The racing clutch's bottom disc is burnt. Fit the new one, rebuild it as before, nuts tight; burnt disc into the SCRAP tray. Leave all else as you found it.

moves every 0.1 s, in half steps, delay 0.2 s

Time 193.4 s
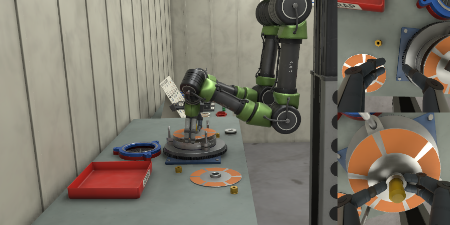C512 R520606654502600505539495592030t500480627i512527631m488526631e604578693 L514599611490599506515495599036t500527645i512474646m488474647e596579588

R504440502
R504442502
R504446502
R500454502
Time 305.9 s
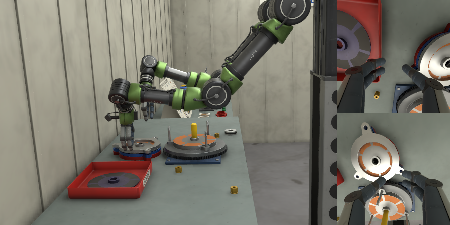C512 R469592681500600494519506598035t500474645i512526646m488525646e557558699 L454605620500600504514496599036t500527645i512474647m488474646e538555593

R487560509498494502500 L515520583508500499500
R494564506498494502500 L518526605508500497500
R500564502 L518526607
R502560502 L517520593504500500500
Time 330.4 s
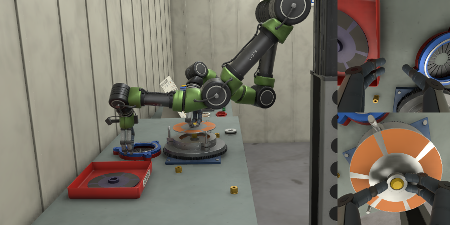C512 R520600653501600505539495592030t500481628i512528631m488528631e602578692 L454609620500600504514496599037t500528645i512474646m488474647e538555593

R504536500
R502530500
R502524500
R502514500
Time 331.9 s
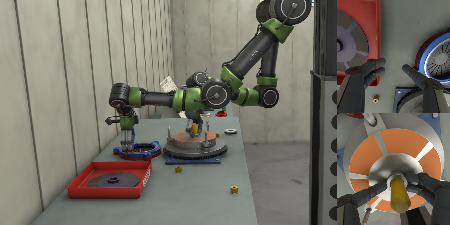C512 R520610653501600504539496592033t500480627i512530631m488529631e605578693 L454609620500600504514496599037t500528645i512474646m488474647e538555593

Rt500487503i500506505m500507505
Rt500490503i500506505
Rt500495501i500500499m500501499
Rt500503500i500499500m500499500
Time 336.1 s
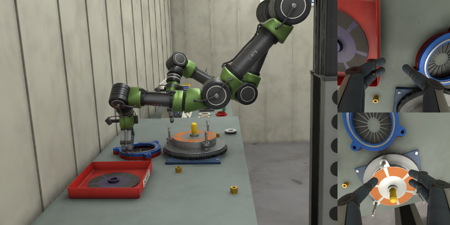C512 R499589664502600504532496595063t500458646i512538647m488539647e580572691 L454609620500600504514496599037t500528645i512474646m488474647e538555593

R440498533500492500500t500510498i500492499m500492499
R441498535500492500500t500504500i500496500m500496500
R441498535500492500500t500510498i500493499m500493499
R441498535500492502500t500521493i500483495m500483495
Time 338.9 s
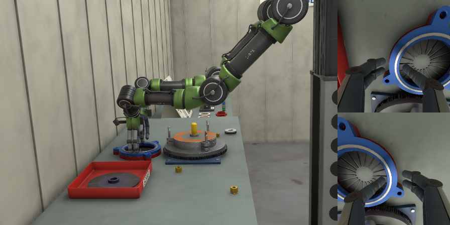C512 R463617683500600503514497599036t500473645i512526646m488526646e553554698 L457617643499600497514503599037t500528645i512474646m488474647e539554605

R504520500 L504520500
R504514500 L504514500
hold
hold
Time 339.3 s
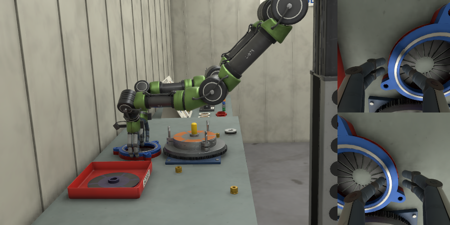C512 R463621683500600503514497599036t500473645i512526646m488526646e552553698 L457621643500600497514503599037t500528645i512474646m488474647e539553605

hold
L502498500
hold
Rt500504500i500496500m500496500 Lt500496500i500504500m500504500
Lt500495500i500505500m500505500
Rt500504500i500495500m500496500 Lt500495500m500505500
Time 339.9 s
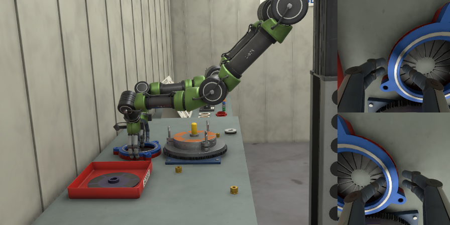C512 R463622683500600503514497599036t500473645i512526646m488526646e552553698 L458622643500600497513503599036t500527645i512474646m488474647e539553605

Rt500504500i500495500m500496500 Lt500495500i500505500m500505500
Rt500504500i500495500m500496500 Lt500495500i500505500m500505500
Rt500499500i500495500m500496500 Lt500495500i500505500m500505500
R502498500i500495500m500496500 Lt500499500i500505500m500505500
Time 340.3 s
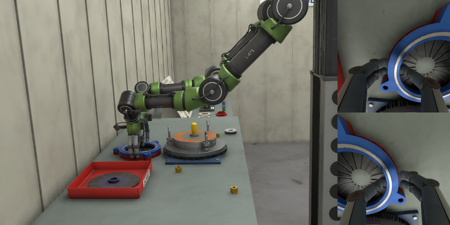C512 R463622683500600503514497599026t500477645i512520646m488521646e552553698 L457622643500600497513503599024t500521645i512480646m488480647e539553605

Ri500495500m500496500 Lt500499500i500501500m500501500
Ri500495500m500496500 Lt500486494i500510496m500510496
Ri500495500m500496500 Lt500473486i500519491m500520491
Ri500501500m500496500 Lt500465479i500527486m500527486
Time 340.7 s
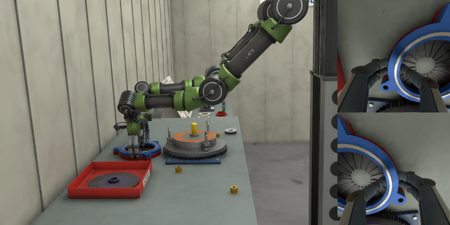C512 R463622683500600503514497599022t500476645i512515647m488516646e552553698 L457622643500600497513503599021t500520646i512483647m488483647e538553605

Rt500501500i500499499m500501500 Lt500467481i500526487
Rt500514495i500489495m500491496
Rt500526489i500479491m500481492
Rm500481491
Ri500480491
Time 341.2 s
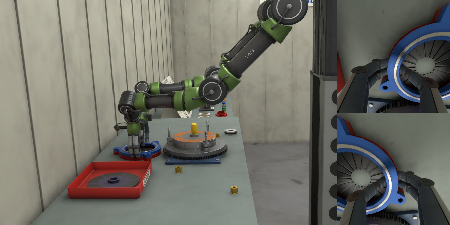C512 R463622683500600503514497599018t500478645i512513646m488514646e552553698 L458622644500600496514504599016t500517644i512484646m488484646e539553605

Rm500482492
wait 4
R504494498 L504494498
hold
hold
L502494498
R504494500500500500500
Rt500526488i500477490m500479491
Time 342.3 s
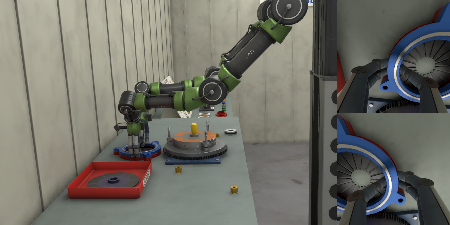C512 R463622683500600503514497599017t500479644i512513646m488513646e552553698 L458622643500600496514504599016t500517644i512484646m488484646e539554605

Rt500529486i500475488m500477489
Rt500532483i500473486m500475487
R502486500 L504484500
R502476500 L504474500
R502460500 L504460500
R504448500 L504448500
R504436498 L504432500
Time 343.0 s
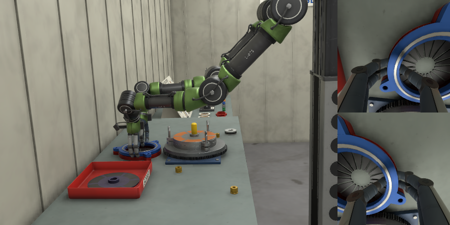C512 R463621683500600503514497599016t500479644i512512646m488513646e552553698 L457621643500600496514504599016t500517644i512484646m488484646e539554605

R504422498 L504422502
R504404498 L504406502
R504390498 L504392502
R512376497 L512378499t500469483i500527487m500527487
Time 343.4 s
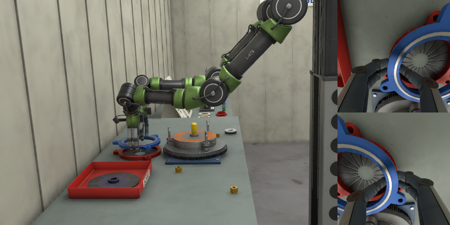C512 R463613683500600503514497599016t500479644i512512646m488513646e553554698 L458613643500600496513504599016t500517644i512484646m488484646e540554605

R526374496 L526374498
R559396489 L560396491
R595428484 L595428486
R623460480 L623460482
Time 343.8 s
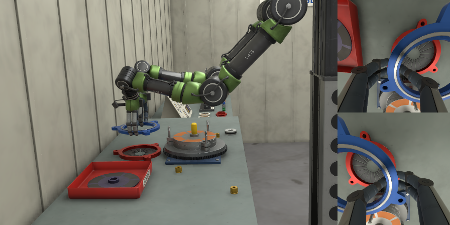C512 R464595683500600503514497599016t500479644i512512646m488513646e553554698 L458596643499600496513504599016t500517644i512484646m488484646e540554605

R637478479 L637478481
R643488479 L641488481
R643494479 L643494481
R641496479500500498500 L643496481
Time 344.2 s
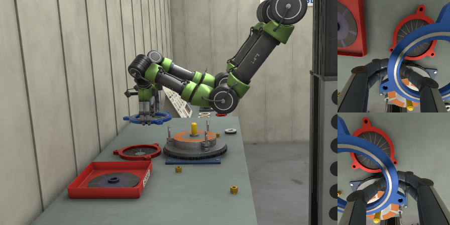C512 R480587681500600504514497599016t500479644i512512646m488513646e564563697 L474587641499600497513504599016t500517644i512484646m488484646e550563603

R641496479 L641498481
R637496479 L637496481
R631498480 L629498482
R609504483 L609504485
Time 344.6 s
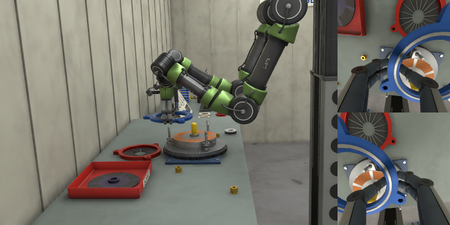C512 R502587677500600504514496599016t500479644i512512646m488513646e581572696 L496587638499600497514504599016t500517644i512484646m488484646e567572599

R585512485 L585512489
R551522490 L554522494
R528528494 L528528496
R510522497 L512524499
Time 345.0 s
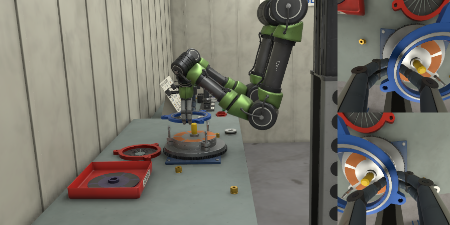C512 R520588675500600504514496599016t500479644i512513646m488513646e596577695 L514588635499600497514504599016t500517644i512484646m488484646e582577595

hold
Ri500472485
hold
hold
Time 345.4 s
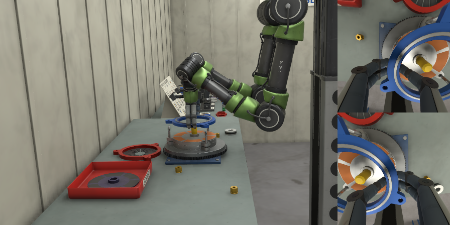C512 R523592674501600504514496599016t500480644i512513646m488513646e600578696 L517592635499600496514504599016t500517644i512484646m488484646e586578593

hold
R502500500 L502500502
R502504502500500502500 L502504504500500502500
R502510502 L504510504
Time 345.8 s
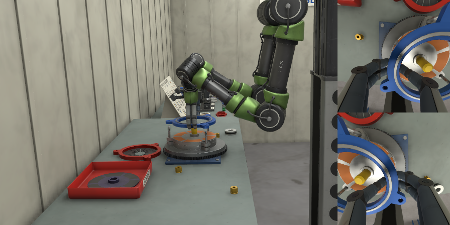C512 R523592674501600504514496599016t500479644i512512646m488513646e601578696 L518592635500600496514504599016t500517644i512484646m488484646e586578593

R504512502 L504512504
R504514500 L504512502
R504514500 L502512502
R502514500 L502514502
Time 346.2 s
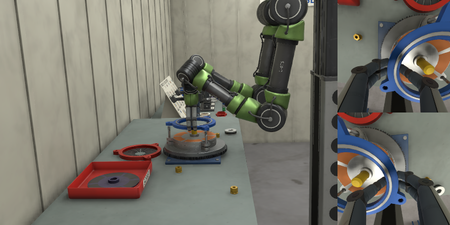C512 R523595675500600504514496599016t500480644i512512646m488513646e602578696 L518595635499600496514504599016t500517644i512484646m488484646e588578593

R502514500 L502514500
R502516500496500502500 L502516500506500500500
R502516500492500503500 L502518500510500499500
R504522500486500503500 L504524498514500499500
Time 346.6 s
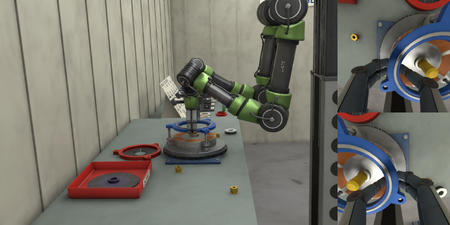C512 R523598675500600504514496599016t500479644i512512646m488513646e603578696 L518598635499600496514504599016t500517644i512484646m488484646e589578592

R504528500480500504500 L504528498518500499500
R502528500482500503500 L502526498518500499500
R502524500484500501500 L502524500516500499500
R502520500 L502520502
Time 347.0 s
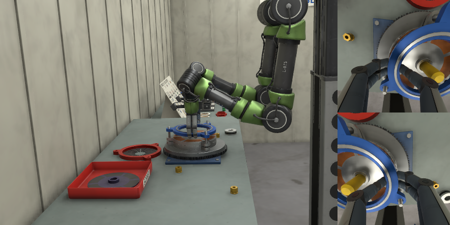C512 R523602675499600497514503599016t500479644i512512646m488513646e606579697 L518603635500600504514497599016t500517644i512484646m488484646e592579591

R502516498 L502516502
R502510498 L504510502
hold
hold
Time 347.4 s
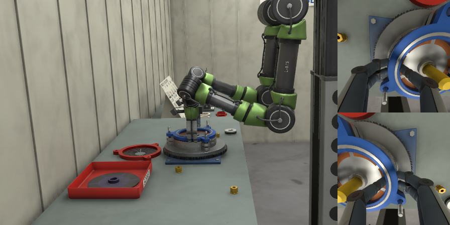C512 R523606675498600493514507599016t500479644i512512646m488512645e608579697 L517606635500600508514492599016t500518645i512484645m488484646e594579590

hold
R502506498t500517494i500485494m500487495 L502508502t500483493i500514495m500514495
Rt500499500i500499500m500499500 Lt500500501i500501500m500501500
Rt500498500i500501500m500501500 Lt500502500i500499500m500499500
Rt500497500i500502500m500502500 Lt500503500i500498500m500498500
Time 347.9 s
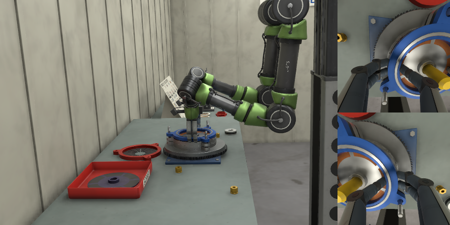C512 R523606675498600492514508599017t500479644i512513646m488513646e609579697 L517606635500600509514491599017t500518645i512484646m488484646e594579590

R502504500500500500500t500496500i500502499m500502499 Lt500505500i500498499m500498499
Rt500492501i500510500m500510500 Lt500509501i500495500m500494500
Rt500491501i500512500m500512500 Lt500511502i500493500m500493500
Rt500490502i500509501m500509501 L504504500t500512502
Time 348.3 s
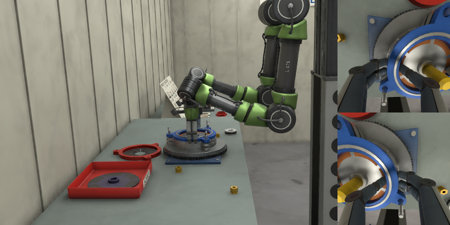C512 R523607675498600491513509599023t500477644i512516646m488516646e609579697 L517607635500600510514490599022t500519643i512480646m488480646e594579590

Rt500491501i500504500 Lt500511502i500497500m500498500
Rt500493501m500501500 Lt500509502
R504488500t500495501 L504490500t500507502
R504462500 L504464500
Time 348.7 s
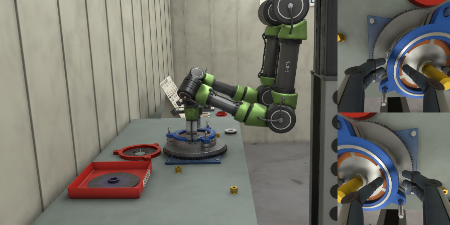C512 R523607675498600491513509599042t500467645i512526647m488526647e609579697 L517607635500600510514490599038t500528645i512474646m488474646e594579590

R503428510t500501501 L501430490t500502501
R506402526t500506500 L498400474498500498500t500495499
R510404545t500509499 L496402452500500502500t500494499
R513426563500500506500t500507499 L495426434502500506500
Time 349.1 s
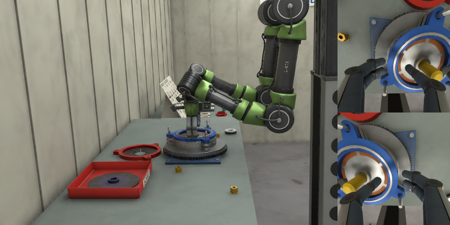C512 R523600675498600491513509599044t500465646i512526646m488526646e607579697 L518600635500600509514491599043t500534647i512474646m488474646e593579590

R513456561499500508500 L495458436503500508500
R511480541499500508500 L499480458502500506500
Lt500499500
L502496494500500502500
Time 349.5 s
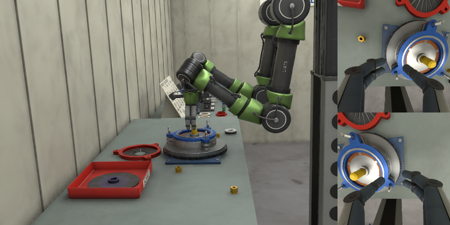C512 R524589684495599491513510599037t500472645i512526646m488526646e604578698 L516589626497599511514490599037t500528646i512474646m488474646e589578590

hold
hold
hold
R502498500
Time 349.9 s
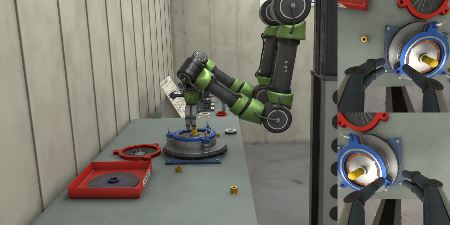C512 R525589686493599491513510599036t500473645i512526646m488526646e605578699 L516589624496599511514490598037t500527646i512474646m488474646e590579590

L502500500
R502500502 L502502500
hold
hold
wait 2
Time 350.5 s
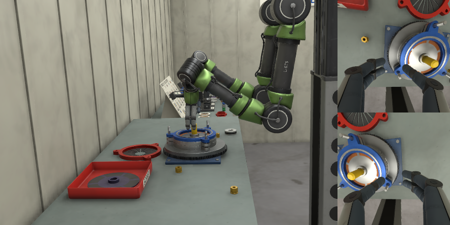C512 R525589686493599491513510599036t500473645i512526646m488526646e605578699 L516589624496599511514490598037t500527646i512474646m488474646e590579589

Lt500502501i500498501m500498501
Lt500514504i500486504m500486504
Lt500527504i500470504m500470504
Lt500541500i500459500m500459500
Lt500532497m500468497
Lt500522496i500479496m500479496
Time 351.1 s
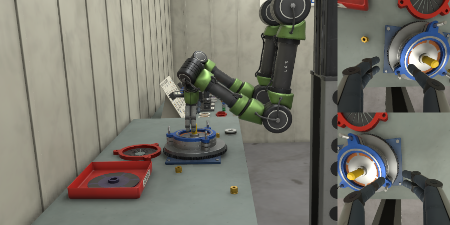C512 R525589686493599491513510599036t500473645i512526646m488526646e605578699 L516589624496599511514490598063t500540649i512461650m488461650e590579589

Lt500510497
hold
Lt500501499
Rt500498501i500502501m500502501
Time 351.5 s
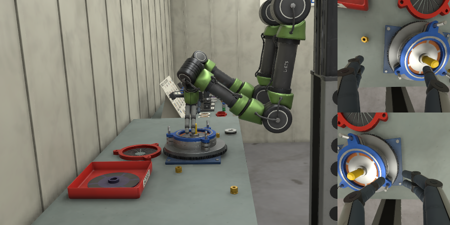C512 R525589686493599491513510599036t500473645i512526646m488526646e605578699 L516589624496599511514490598126t500575646i512427647m488426647e590579589

Rt500486504i500514504m500514504
Rt500472504i500530504m500529504
Rt500463501i500541500m500541500
Rt500467497i500532497m500531497
Rt500478496i500521496m500521496
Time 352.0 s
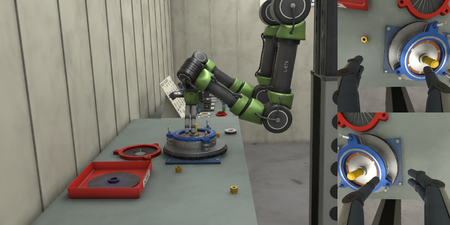C512 R525589686493599491513510599075t500454650i512546651m488546651e605578699 L516589624496599511514490598126t500575645i512426647m488426647e590579589

Rt500489497
hold
hold
R480498500t500508500i500492500m500492500 L480500506t500491500i500508499m500508499
